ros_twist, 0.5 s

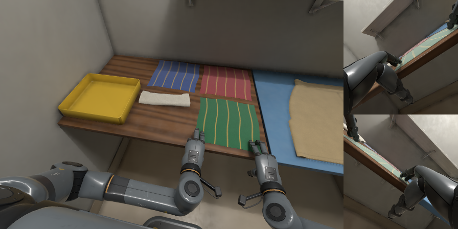R 433 -242 -24, 63 -1 -77, 77 1 63, 96, tips 17 -13 122, 29 106 123, 6 107 125, -13 40 67. L 438 -28 -19, 62 -1 -78, -78 -3 -62, 96, tips 17 13 122, 29 -104 124, 6 -107 125, -13 -40 67. Base. Head 11 50. Camera 124 15 547, 62 13 -77, 20 -98 0

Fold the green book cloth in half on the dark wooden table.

right_twist: {linear: {x: -0.001, y: 0.000, z: 0.014}, angular: {x: 0.00, y: 0.26, z: 0.01}}
right_gripper: {position: 0.096}
right_thumb: {thumb_x: 0.000, thumb_y: 0.000, thumb_z: 0.000}
right_index: {index_x: 0.000, index_y: 0.000, index_z: 0.000}
right_middle: {middle_x: 0.000, middle_y: 0.000, middle_z: 0.000}
right_ring: {ring_x: 0.000, ring_y: 0.000, ring_z: 0.000}
left_twist: {linear: {x: -0.006, y: 0.001, z: 0.011}, angular: {x: 0.00, y: 0.25, z: 0.00}}
left_gripper: {position: 0.096}
left_thumb: {thumb_x: 0.000, thumb_y: 0.000, thumb_z: 0.000}
left_index: {index_x: 0.000, index_y: 0.000, index_z: 0.000}
left_middle: {middle_x: 0.000, middle_y: 0.000, middle_z: 0.000}
left_ring: {ring_x: 0.000, ring_y: -0.001, ring_z: -0.003}
cmd_vel: {linear: {x: 0.000, y: 0.000}, angular: {z: 0.000}}
head: {pan: 0.00, tilt: 0.00}
